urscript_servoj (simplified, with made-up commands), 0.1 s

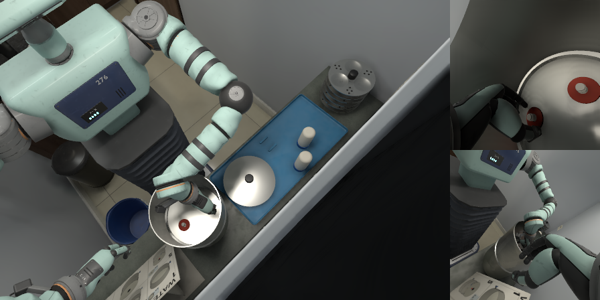R joints 93 78 -85 98 163 -82 -46, 429 -220 379, 0 0 -100, -17 99 0, 24, tips 13 21 104, 18 58 105, 3 58 106. L joints 76 24 -83 97 89 -116 143, 434 15 170, -17 9 -98, -95 -30 14, 26, tips 13 -13 104, 13 -66 105, 5 -37 60. Torso joints 371. Base. Camera 611 15 989, -31 20 -93, 68 73 -7
right: servoj([1.6230, 1.3533, -1.4853, 1.7072, 2.8484, -1.4374, -0.7991])
right: rq_move(180)
right: set_thumb([0.013, 0.021, 0.104])
right: set_index([0.018, 0.058, 0.105])
right: set_middle([0.003, 0.058, 0.106])
left: servoj([1.3329, 0.4170, -1.4427, 1.6861, 1.5512, -2.0324, 2.4926])
left: rq_move(172)
left: set_thumb([0.013, -0.013, 0.104])
left: set_index([0.013, -0.066, 0.105])
left: set_middle([0.005, -0.037, 0.060])
set_torso([0.371])
set_base([0.000, 0.000, 0.0000])

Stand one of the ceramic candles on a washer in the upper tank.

right: rq_move(179)
right: set_thumb([0.013, 0.022, 0.104])
left: rq_move(167)
left: set_thumb([0.013, -0.012, 0.104])
left: set_middle([0.005, -0.037, 0.062])
